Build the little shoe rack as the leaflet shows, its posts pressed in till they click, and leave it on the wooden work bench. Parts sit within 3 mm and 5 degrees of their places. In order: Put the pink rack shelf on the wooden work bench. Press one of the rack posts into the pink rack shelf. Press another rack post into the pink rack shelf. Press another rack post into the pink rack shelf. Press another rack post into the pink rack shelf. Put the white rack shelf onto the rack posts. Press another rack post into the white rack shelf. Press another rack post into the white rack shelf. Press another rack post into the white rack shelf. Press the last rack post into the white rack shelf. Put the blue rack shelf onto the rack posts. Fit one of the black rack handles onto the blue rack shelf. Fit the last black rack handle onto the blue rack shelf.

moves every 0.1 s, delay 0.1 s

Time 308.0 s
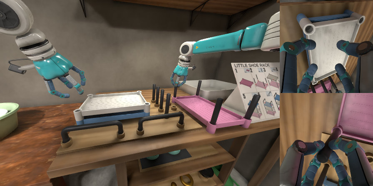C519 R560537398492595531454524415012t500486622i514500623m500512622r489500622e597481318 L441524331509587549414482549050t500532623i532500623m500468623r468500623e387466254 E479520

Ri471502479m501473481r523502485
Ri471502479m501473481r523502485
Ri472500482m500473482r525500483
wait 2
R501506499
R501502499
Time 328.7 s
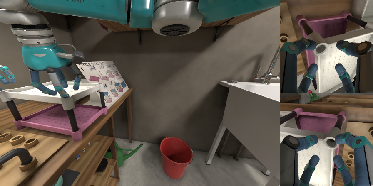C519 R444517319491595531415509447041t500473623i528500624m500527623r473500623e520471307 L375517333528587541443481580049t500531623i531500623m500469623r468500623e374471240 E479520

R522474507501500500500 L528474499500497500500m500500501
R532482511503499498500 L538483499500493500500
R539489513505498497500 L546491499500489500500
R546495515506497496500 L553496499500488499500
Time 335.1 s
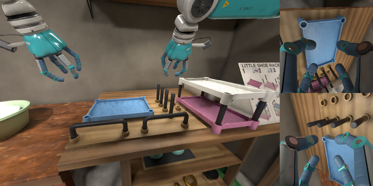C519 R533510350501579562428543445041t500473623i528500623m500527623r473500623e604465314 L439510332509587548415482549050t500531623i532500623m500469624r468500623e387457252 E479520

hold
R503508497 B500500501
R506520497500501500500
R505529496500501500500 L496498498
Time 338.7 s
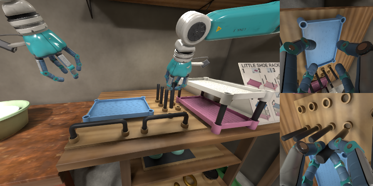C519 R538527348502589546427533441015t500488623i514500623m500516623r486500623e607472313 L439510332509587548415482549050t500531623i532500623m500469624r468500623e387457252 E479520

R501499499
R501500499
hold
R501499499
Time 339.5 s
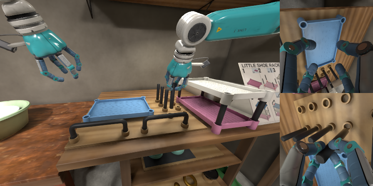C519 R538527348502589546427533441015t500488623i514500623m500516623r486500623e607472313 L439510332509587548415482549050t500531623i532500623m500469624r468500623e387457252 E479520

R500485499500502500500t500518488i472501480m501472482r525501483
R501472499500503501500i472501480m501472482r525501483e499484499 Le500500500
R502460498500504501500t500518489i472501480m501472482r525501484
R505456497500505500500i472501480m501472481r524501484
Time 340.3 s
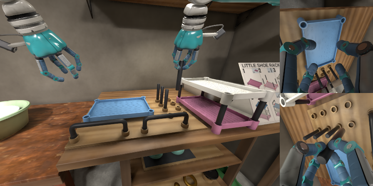C519 R545503347509589545418532453013t500489622i514500623m500516623r487500622e610460309 L439510332509587548415482549050t500531623i532500623m500469624r468500623e387457252 E479520

R537487491499519501500i472502480m501472482r524502485
R545490490499520500500i472502479m501472481r524502484
R549491490500520500500i472502479m501472481r524502484
R551491489500520501500i472502480m502472482r524502485
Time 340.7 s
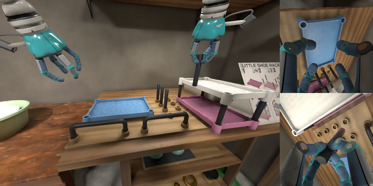C519 R564498343521589540408531478013t500489622i513500623m500516622r487500622e621456300 L439510332509587548415482549050t500531623i532500623m500469624r468500623e387457252 E479520

R552491489499520501500i472502480m502471481r524502485
R553491489499521500500i472502480m502471481r524502485
R552491489499521500500i472502479m502471481r524502485
R552492489499520501500t501517490i472502479m502471481r524502485
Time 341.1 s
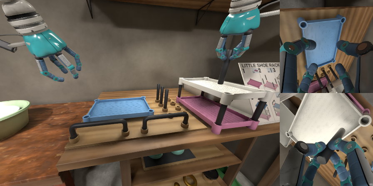C519 R586495338531590531405530507013t500489622i513500623m500516623r487500622e631451285 L439510332509587548415482549050t500531623i532500623m500469624r468500623e387457252 E479520

R552492489499520501500i472502479m502471481r524502485
R552492489499518500500i472502479m502471481r523502485
R549493490500515500500i472502479m502471481r523502485
R545497491500510500500i472502479m502471481r523503485
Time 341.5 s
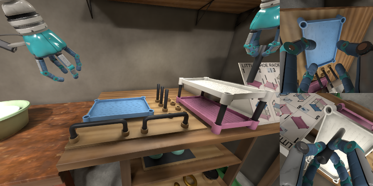C519 R608492334537590521410530531013t500489622i513500623m500516623r487500622e637447270 L439510332509587548415482549050t500531623i532500623m500469624r468500623e387457252 E479520

R538502491i472502479m502471481r523503485e507495471
R527507494t501517490i472503479m502471481r523503485
R515510497t501517490i472503479m502471481r523503485
R507509498t501517490i471503479m502471481r523503486
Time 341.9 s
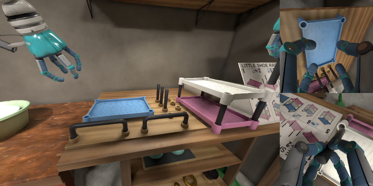C519 R620495332538591520411530534013t500489622i513500623m500516623r487500622e639445261 L439510332509587548415482549050t500531623i532500623m500469624r468500623e387457252 E479520

R502504499t501517490i471503479m502471481r523503486
Rt501517490i471503479m502471481r523503486
Ri471503478m502471480r523503485
Ri471503478m502471480r523503485
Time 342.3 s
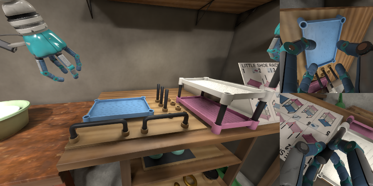C519 R621496331538591520411530534013t500489622i513500623m500516623r487500622e639445260 L439510332509587548415482549050t500531623i532500623m500469624r468500623e387457252 E479520

Rt501517490i471503479m502471480r523503486
R500500500t501517490i471503479m502471480r523503486
R501503501t501517490i471503479m502471480r523503486
R502506503t501517490i471503478m502471480r523503486
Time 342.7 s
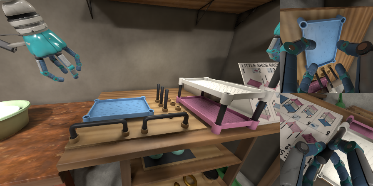C519 R621497332538591520411530534013t500489622i513500623m500516623r487500622e639445261 L439510332509587548415482549050t500531623i532500623m500469624r468500623e387457252 E479520

R502508502t501516490i471503478m502471480r523503486
R501508500t501516490i471503478m502471480r523503486
R500507499t501516490i471503478m502470480r523503486
R500506499t501516490i471503478m502470480r523503486
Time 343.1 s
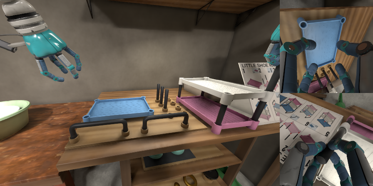C519 R621501332538591520411530534013t500489622i513500623m500516623r487500622e639445261 L439510332509587548415482549050t500531623i532500623m500469624r468500623e387457252 E479520

R500504499t501516490i471503478m503470479r523503486
Rt501516490i471503478m503471480r522503486
Rt501516490i471503478m503471479r522503486
Rt501516490i471503478m503470479r522504486
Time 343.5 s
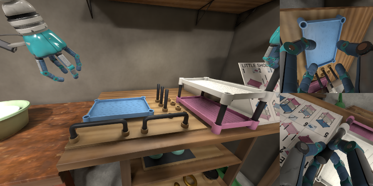C519 R621502332538591520411530534013t500489622i513500623m500516623r487500622e639445262 L439510332509587548415482549050t500531623i532500623m500469624r468500623e387457252 E479520

R500499500t501519487i467503473m502467474r526503482
R501503500t501523484i464503467m502463469r531503477
R501508499t501523483i463503465m502462467r531503476
R500510499t501523483i463503465m502462467r531503476
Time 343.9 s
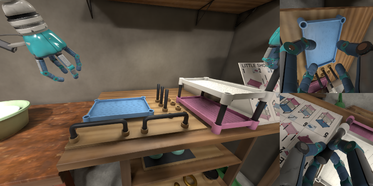C519 R621504332537591520411530534013t500490622i513500623m500516623r487500622e639445262 L439510332509587548415482549050t500531623i532500623m500469624r468500623e387457252 E479520

R500510499t501523483i463503465m502462467r531503476
R501513499t501523484i464503467m502463469r531503476
R502516500t500525481i465500470m500464471r534500472
R503516500
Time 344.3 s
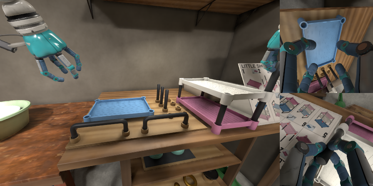C519 R621505333538590521411529535013t500490622i513500622m500516622r487500622e639445262 L439510332509587548415482549050t500531623i532500623m500469624r468500623e387457253 E479520

R501516500
hold
hold
R501519500
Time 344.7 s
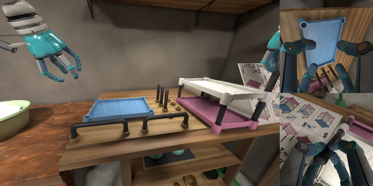C519 R621505333538590521411529535012t500490622i513500622m500516622r487500622e639445262 L439510332509587548415482549050t500531623i532500623m500469624r468500623e387457253 E479520

R501521500
R501521500498500500500
R501519500
R502501503500500500500
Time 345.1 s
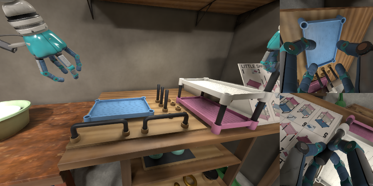C519 R622505333538590521411529535012t500490622i513500622m500516622r487500622e639445263 L439510332509587549415482549050t500531623i532500623m500469624r468500623e387457253 E479520

hold
hold
hold
hold
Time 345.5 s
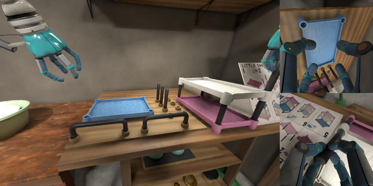C519 R622505333537590521411529535012t500490622i513500622m500516622r487500622e639445262 L439510332509587548415482549050t500531623i532500623m500469624r468500623e387457252 E479520

R500501499499500500500
R498500498498500500500
R496497498498500499500
R495494498
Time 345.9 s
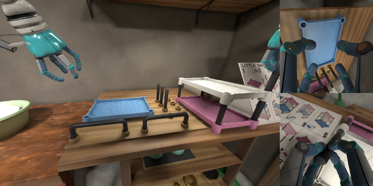C519 R621505333537591519411529535013t500490622i513500622m500516622r487500622e639445262 L439510332509587548415481549050t500531623i532500623m500469624r468500623e387457252 E479520

R496494499
hold
hold
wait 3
R499498500
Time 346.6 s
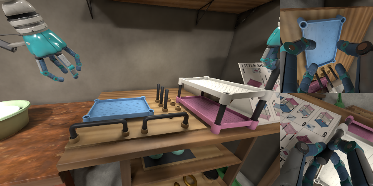C519 R620504332538591519411530534012t500490622i513500622m500516622r487500622e639445263 L439510332509587548415481549050t500531623i532500623m500469624r468500623e387457252 E479520

hold
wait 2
R502502500t500513492i479500487m500479488r519500489
R504505500t500499500i499500500m500499500r501500500
R504505500t500499500i501500500m500501500r499500500
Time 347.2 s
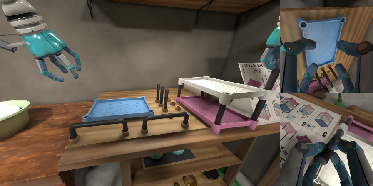C519 R620504333538591519411530534013t500489622i513500623m500516622r487500622e639445263 L439510332509587548415482549050t500531623i532500623m500469624r468500623e387457252 E479520

Rt500498500i503500500m500503500r498500500
R501502499t500497499i503500499m500503499r497500499
R501500500t500491500i508500500m500508500r492500500
R500491499t500486500i513500500m500514500r487500500
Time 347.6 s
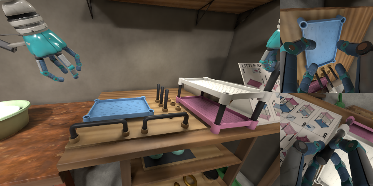C519 R621505333538591519411530534020t500486622i517500623m500519622r484500622e639445263 L439510332509587548415482549050t500531623i532500623m500469624r468500623e387457252 E479520

R498481499t500488501i510500501m500510501r490500501 L500499499
R493475501m500504501
R487475504r497500501
R481483507500498500500i501500500
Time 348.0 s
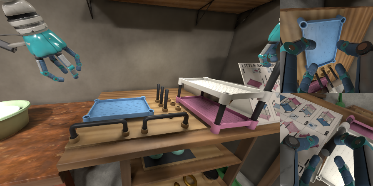C519 R619498333538591519411530534043t500473623i527500623m500529623r474500623e638446265 L439510332509587548415481549050t500531623i532500623m500469624r468500623e387457252 E479520

R476493508501496500500m500499500
R471503509502491499500
R466509511503485498500
R461514513504483497500
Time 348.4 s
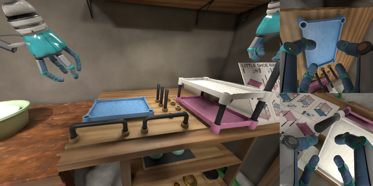C519 R608496338537590525408530526042t500472623i527500623m500528623r473500623e636448273 L439510332509587548415482549050t500531623i532500623m500469624r468500623e387457252 E479520

R456518515504482497500
R454520515504482497500
R454519515504482497500
R455518515504482498500
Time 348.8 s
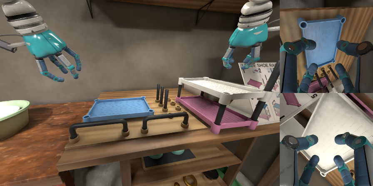C519 R589505344532586539406534503042t500472623i528500623m500528623r473500623e631454287 L439510332509587548415482549050t500531623i532500623m500469624r468500623e387457252 E479520

R455519515504482498500e480515532
R454520515504482497500e479515531
R454518515504482497500
R454519515504482498500
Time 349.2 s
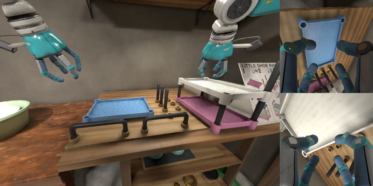C519 R569513351523583551410538479042t500472623i528500623m500528623r473500623e622462301 L439511332509587548415481549050t500531623i532500623m500469624r468500623e387457252 E479520

R456519515504482498500
R456519514504482497500
R456518514504483497500
R461515513503486498500
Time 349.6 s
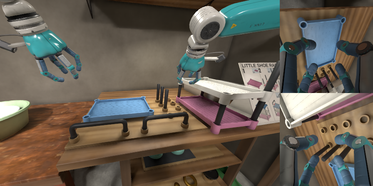C519 R549522358511579560420543459042t500472623i528500623m500528623r473500623e610471311 L439510332509587548415481549050t500531623i532500623m500469624r468500623e387457252 E479520

R467513511502489499500
R476509507
R484505504501498500500
R492501502
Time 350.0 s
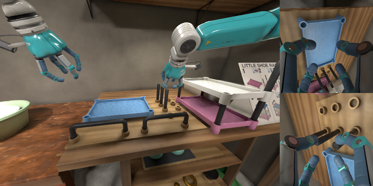C519 R536527363505578563426545450042t500472623i528500623m500528623r473500623e602475316 L439511332509587548415482549050t500531623i532500623m500469624r468500623e387457252 E479520

hold
hold
hold
hold
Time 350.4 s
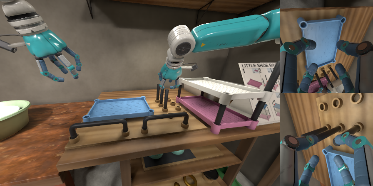C519 R535528363504577563426545450042t500472623i528500623m500528623r473500623e602476316 L439510332509587548415482549050t500531623i532500623m500469624r468500623e387457252 E479520

hold
R502498499e499497500
Re500495500
hold
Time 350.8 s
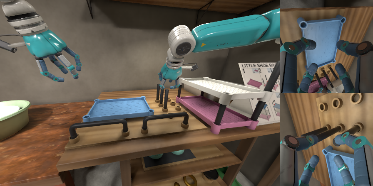C519 R535528363504577563426545450042t500472623i528500623m500528623r473500623e602475316 L439511332509587548415482549050t500531623i532500623m500469624r468500623e387457252 E479520

hold
R500498499
R500503499t500505500i495500500m500494500r505500500
R500511499
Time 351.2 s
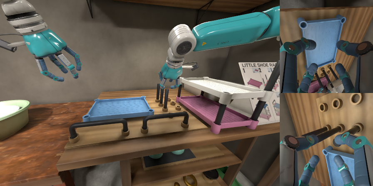C519 R535527363504577563426545450042t500473623i527500623m500528623r473500623e602474316 L439510332509587548415482549050t500531623i532500623m500469624r468500623e387457252 E479520

R500518500t500505500i495500500r505500500
R500521500t500505500i495500500m500494500r505500500
R500519499t500505500i495500500m500494500r505500500
R501515499t500505500i495500500m500494500r505500500
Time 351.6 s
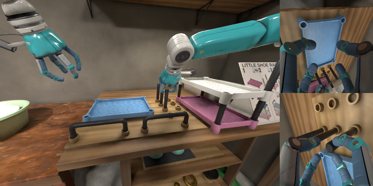C519 R535536363504577563426545450029t500479623i522500623m500521624r478500623e601479316 L439510332509587548415482549050t500531623i532500623m500469624r468500623e387457252 E479520

R500508499t500505500i495500500m500494500r505500500
R500503499t500505500i495500500m500494500r505500500
Rt500505500i494500500m500494500r505500500
Rt500500499i499500500m500499500r506500500
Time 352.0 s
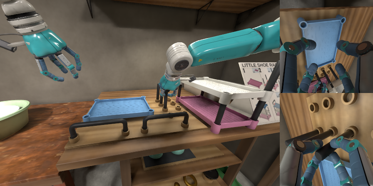C519 R535539363504577563426545450019t500484624i517500624m500516624r484500624e601481316 L439510332509587548415482549050t500531623i532500623m500469624r468500623e387457252 E479520

Rt500503499i496500499m500495498r503500499
Rt500507496i491500495m500489494r508500495
R501496500t500511495i485500492m500484492r513500492
R501491500t500512494i483500491m500483491r515500492
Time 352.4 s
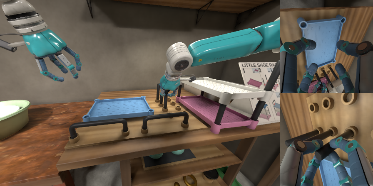C519 R535539363504578563426545450017t500484623i516500624m500515624r485500623e601481316 L439510332509587548415482549050t500531623i532500623m500469624r468500623e387457252 E479520

R500484500499500500500
R500479500496500501500r514500493
R500475500492500501500r513500493
R501473500488500501500t500508496i486500493m500486493r510500495
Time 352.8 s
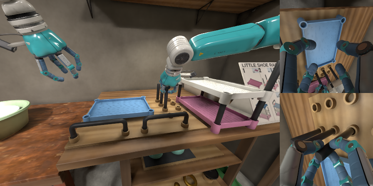C519 R535533363504580559426542448015t500486623i516500623m500514624r487500622e601476316 L439510332509587548415482549050t500531623i532500623m500469624r468500623e387457252 E479520

R500478500489500500500t500506497i488500494m501488494r507500496e498483501
R500488499494500500500m501488494
R500496499m501488494
Rm501488494
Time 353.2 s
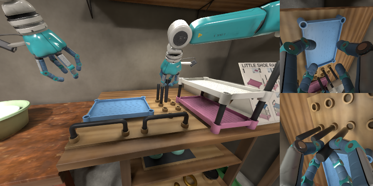C519 R535526363503587549426535443015t500486623i516500623m500514624r487500622e601472316 L439510332509587548415482549050t500531623i532500623m500469624r468500623e387457252 E479520

hold
R502497497500498500500t500510495i483500491m501482491r513500494
R506494494500494500500t500513493i479500488m501478487r517500491
R512490491499489500500i478500487m501478487r517500490
